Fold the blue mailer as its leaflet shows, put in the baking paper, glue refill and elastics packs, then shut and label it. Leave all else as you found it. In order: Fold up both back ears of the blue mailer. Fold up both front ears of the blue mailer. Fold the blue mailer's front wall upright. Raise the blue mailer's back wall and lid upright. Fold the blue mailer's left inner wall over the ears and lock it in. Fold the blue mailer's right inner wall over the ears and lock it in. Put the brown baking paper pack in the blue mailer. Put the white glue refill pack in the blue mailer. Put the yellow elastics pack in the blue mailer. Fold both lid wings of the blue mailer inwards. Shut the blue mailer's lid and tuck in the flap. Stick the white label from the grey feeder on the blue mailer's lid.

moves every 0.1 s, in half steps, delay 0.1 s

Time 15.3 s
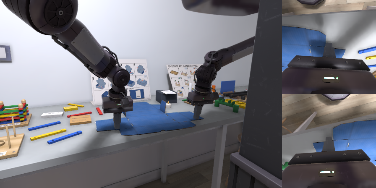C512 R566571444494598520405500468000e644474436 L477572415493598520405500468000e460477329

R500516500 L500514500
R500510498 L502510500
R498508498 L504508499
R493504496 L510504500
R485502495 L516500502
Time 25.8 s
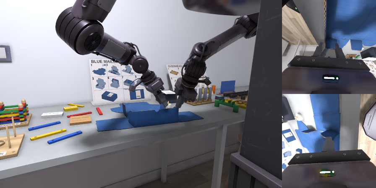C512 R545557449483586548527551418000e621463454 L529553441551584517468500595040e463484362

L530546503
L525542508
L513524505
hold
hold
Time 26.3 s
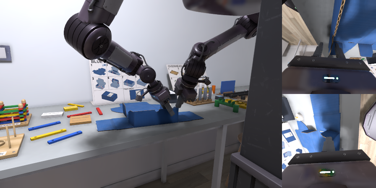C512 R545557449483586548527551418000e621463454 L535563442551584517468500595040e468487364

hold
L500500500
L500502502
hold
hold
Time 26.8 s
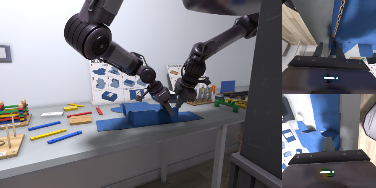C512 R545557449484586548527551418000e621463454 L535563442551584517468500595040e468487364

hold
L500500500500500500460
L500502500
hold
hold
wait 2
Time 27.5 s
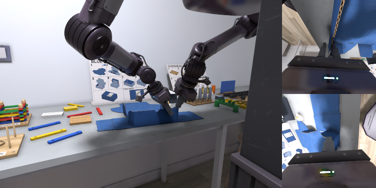C512 R545557449483586548527551418000e621463454 L535563442551584517468500595006e468487364

L501500496
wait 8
L501502496
R502510500
R504494501498500498500 L501504496
R501484504493500496500 L501508496
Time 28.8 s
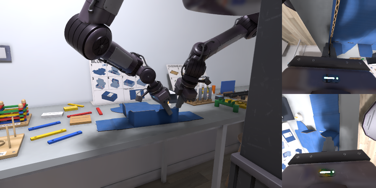C512 R545556448484587547527550418000e622464453 L535563442551584517468500595003e468487364

R497480512483500494500e512510490 L501510496
R499482514473500492500e504508493 L501512496
R500484518470500489500
R500486518472500490500
R499488514477500493500
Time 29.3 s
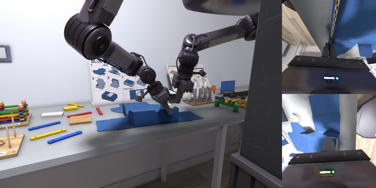C512 R545552453491596526531527409000e622466452 L535563442551584518468500595003e468487364

R500492508487500495500
R502496502494500499500
hold
hold
hold
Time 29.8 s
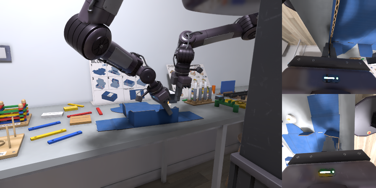C512 R545550454493598519531521407000e622465452 L535563442551584517468500595003e468487364

R492504525500500500540
R482506555500500500540
R469508583500500500540
R463512600500500500540
R462516606500500500540
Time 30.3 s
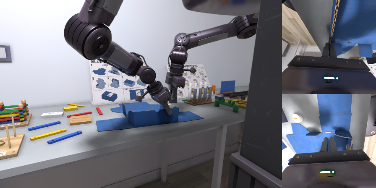C512 R538553471494598519531520407022e615463454 L535563442551584517468500595003e468487364

R464522599500500500540
R477544565498500500540
R491566533496500499540
R498572510494500499527
R500560498496500499500
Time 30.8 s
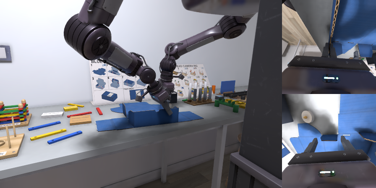C512 R532566487495599516531516406092e600465452 L535563442551584517468500595003e468487364

R505536485
R511512476
R511498478
R509496479
R507496477e507496504
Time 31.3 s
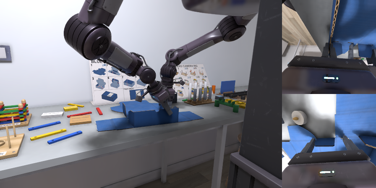C512 R534570483495599516531517406094e601467451 L535563442551584517468500595003e468487364

R510494474
R509486469
R511482468
R512482466
R515482462494498499507
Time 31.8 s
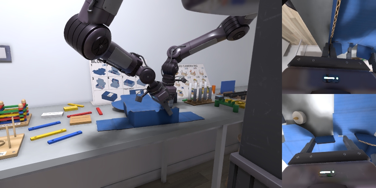C512 R535565480494598518530519407095e607465453 L535563441552584516470501595003e468487364

R513484458493498496500
R515486458491498496500
R516490456489498495500
R517494459489500495500
R517496459485500495500
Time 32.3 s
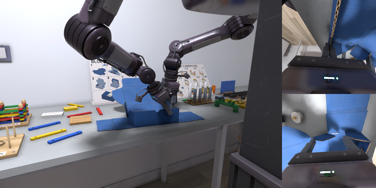C512 R537559473495599516531517406092e611465453 L535563441552584516470500595003e468487364

R517496452479498493490
R514498448477498493500
R517504452479500493500
R515512460481500494500
R515518462481500494500
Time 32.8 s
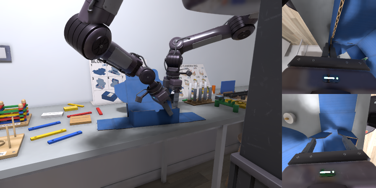C512 R540557464498600506532506405083e611465453 L536564441553583515471501596003e468487365

R515522470483500494509
R513526476484500497500
R512528484
R510528490491500496500
R510528494491500496500
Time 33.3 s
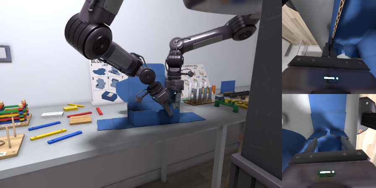C512 R541557459500600501532501405090e611466452 L536564441553584516471500596003e468487365

hold
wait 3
R506530501490500498492 L496506507500494502528
L496504507
L496502509
L496500509
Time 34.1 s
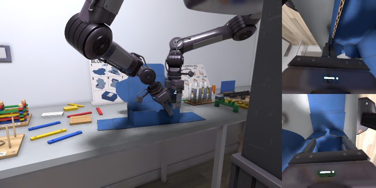C512 R541557459500600501532501405090e611466452 L536564441553584516470500595003e468487365

L496498507
hold
L500500502
L498496502
L486478499
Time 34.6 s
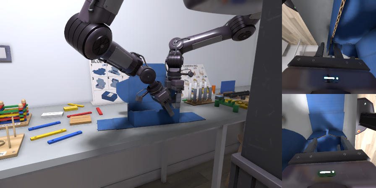C512 R541558458500600499532499405081e610466452 L535563441552584517468500595031e468487364

L473458494
L461444489
L454442488498494500500
L440462485492480500500
L429486480484464500500
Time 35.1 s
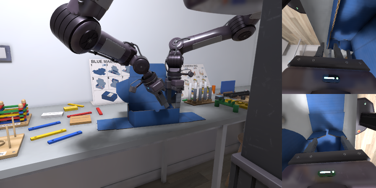C512 R541558458500600499532499405080e610466452 L526550438550584519464501593031e459481358

L421500476479454502500
L417506476479452503500
L415506475479452503500
L415506477479450502500
L413508479481450502500
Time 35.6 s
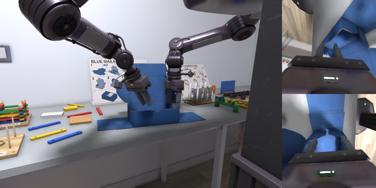C512 R541558458500600499532499405080e610466452 L503550430540589522428515568031e452474345

L409508484483450504500
L405512495486448507500
L398518506489448512500
L393520513493448515500
L390522515495448515500
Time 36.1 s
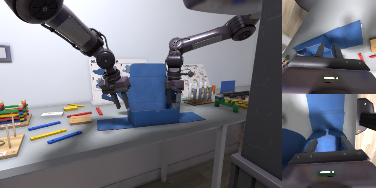C512 R541558458501600499532499405080e610466452 L476553428521594526404516523031e448469339

L390522515495448515500
L392522515495450515500
L400526515495454513500
L415532512497460512500
L447544509498476510500
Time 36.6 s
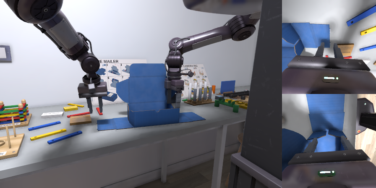C512 R541558458501600499532499405080e611466452 L447560431497597526403503476031e449471341

L478550505499490506500
L497532503
L502510502
hold
hold
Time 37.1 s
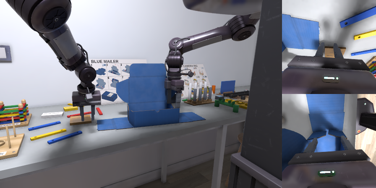C512 R541558458500600499532499405080e611466452 L442567431491596525405500468031e451473343

hold
hold
L503502507
hold
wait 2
L500514516498504498500
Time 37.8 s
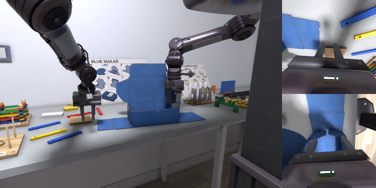C512 R541558458500600499532499405080e611466452 L442567431491596525405500469031e451473343

L502526527498510498500
L503528523498508500500
L502526511
L502522502
L503516503
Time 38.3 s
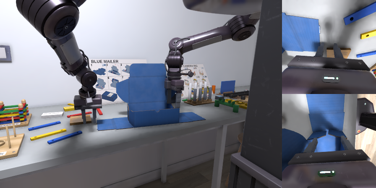C512 R541558458500600499532499405080e611466452 L443574435493597524404500473031e454477349

L509510506
L513506507
L517506508
L519506508
hold
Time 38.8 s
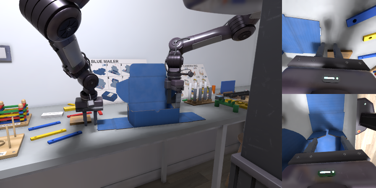C512 R541558458501600499532499405080e610466452 L444575435493597524404500473030e455477349

L511504507
L511500507
L511494507
L511484507
L511480507
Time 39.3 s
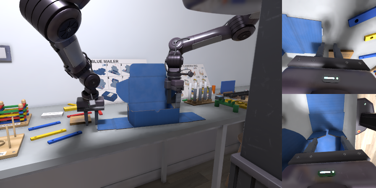C512 R541558458501600499532499405080e611466452 L445574435492597524404499473029e454477348

L513478507
L515476507
L519474508
L521474509
L522476511
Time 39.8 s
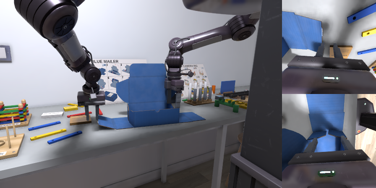C512 R541558458501600499532499405080e611466452 L447567436492597524404499473029e453476347

L524478511
L526478512501500494500
L528482510502500490500
L528488510505500485500
R505526505494500499500 L526492512506500481500
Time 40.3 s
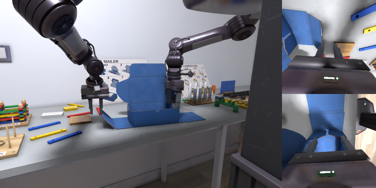C512 R541558458500600499532499405080e611466452 L452560437496597525404503473030e453476346

L526496510505500479500
L525498510505500479500
L525502510509500477500
L525508510511498476500
L523516509511498476500
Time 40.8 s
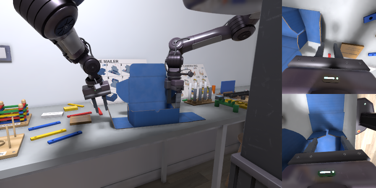C512 R541558458501600499532499405080e610466452 L458560439516593532407525474031e454477345

L521524509509500477500
L517532508508498481500
L513536507508498483500
L509540504506500483500
L507536504505500485500
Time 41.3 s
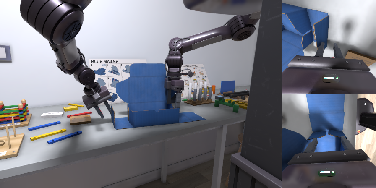C512 R541558459501600499532499405080e610466452 L462567440532585541414544475031e457480347

L513510505503500488500
L519482506502500492500
L525468510501500496500
L528464510501500496500
L536466514
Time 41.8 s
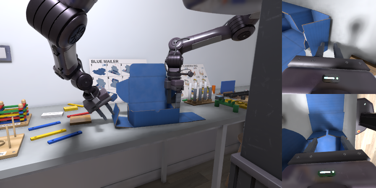C512 R541558458501600499532499405081e610466452 L466565441540581543418553477030e458480346

L540468515
L542474515e499500494
L542480515
L542486515499498504500
L544490516500498508500
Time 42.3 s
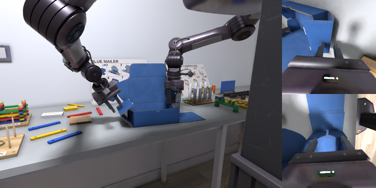C512 R541558459501600499532499405080e610466452 L476557444540581543418553477031e459481344

L540494515501498513500
L536500514503496515500
L532504513505494522500
L526508512505494526500
L520512513505494526500
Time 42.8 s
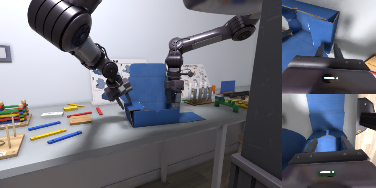C512 R541558459500600499532499405080e610467452 L486556447526584548412541475031e463483341

L513516515507496526500
L510516519508496530500
L508518520507494532500
L504522519508496530500
L498528520510496531500
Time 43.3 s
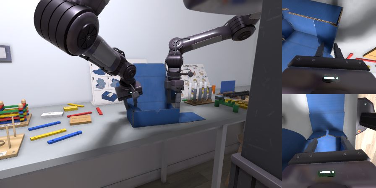C512 R541558459500600499532499405080e610467452 L490559451502584554406519473032e467485340

L491538521510498529500
L487542522511500525500
L486538515507500516500
L488532508502498509500
L495530503
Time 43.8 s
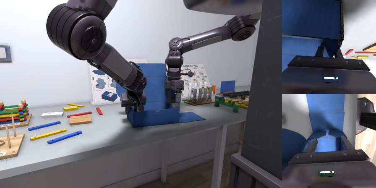C512 R541558459500600499531499405080e610467452 L488567455485578561404502473032e469488345

L501526504
L505528505
L507526506
L501514504500500502500
L491500502501500506500
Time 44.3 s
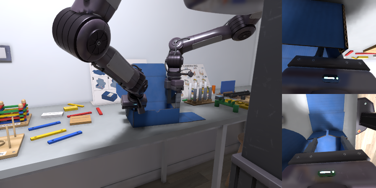C512 R541558459500600499531499405080e610467452 L489569455483579559404500473032e470489346

L484494500502500509500
L478492499499500512500
L474496498497498514500
L474498496497498512500
L478502497498500508500
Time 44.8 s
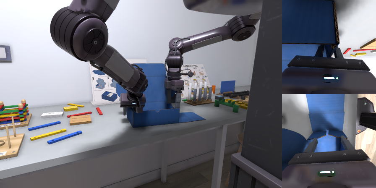C512 R541558459500600499531499405080e610467452 L484568454476578558404491473032e469488346

L482504498
L484510498
L486516499
L488522499
L490526500
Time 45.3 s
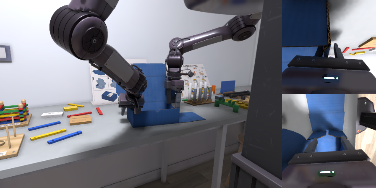C512 R541558459500600499532499405080e610466452 L483568454476577558404490474033e469488346

L494530501
L498532502
L503532503
L505532505
L507532506
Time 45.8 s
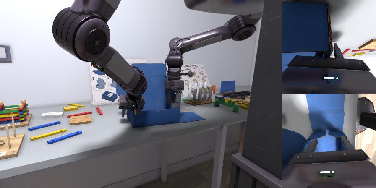C512 R541558459500600499532499405080e610466452 L483570454476579557404489473031e470488347

hold
hold
R502516500 L503530505
R500506498 L503528505505498505500
R501498496 L501526506
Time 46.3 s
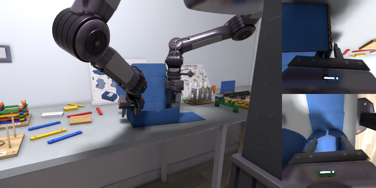C512 R541558459501600499532499405080e610467452 L484570453476580556404490474031e469488347

R500492498
R502484500e500486508 L501524506
R503478503e503476515
R508476502e507474516
R508478500e507474516
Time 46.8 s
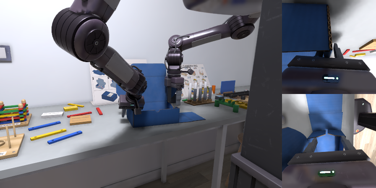C512 R542554458501600497532497405082e611463455 L484570453476580556404489474031e469488347

R506486499e504482511
hold
hold
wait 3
R499504504
hold
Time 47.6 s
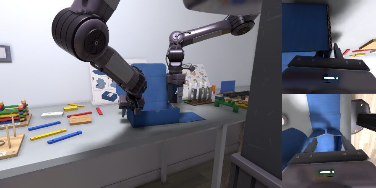C512 R543551458501600497532497405082e611460456 L484570454476579556404489474031e469488347

hold
hold
R509502504501510504460
R520504504502520509460
R532504503503530515460
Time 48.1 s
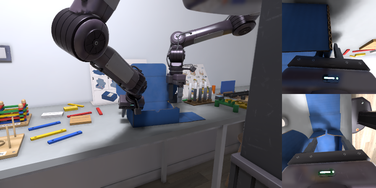C512 R544552458498600498525498403082e616461456 L484570454476579556404489474031e469488347

R538504504502540519500
R544504506503546523500
R546506506503548523464
R546504506503548523500
R546504506505548524500
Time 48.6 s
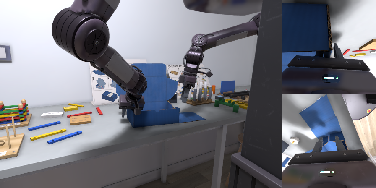C512 R556552459478597506482502402042e642462448 L484570454476579556404489474031e469488347

R547504508505548522500
R548506513502550517500
R546510523499552512500
R548514531497552505500e529490482
R549516537496552499500e514492493
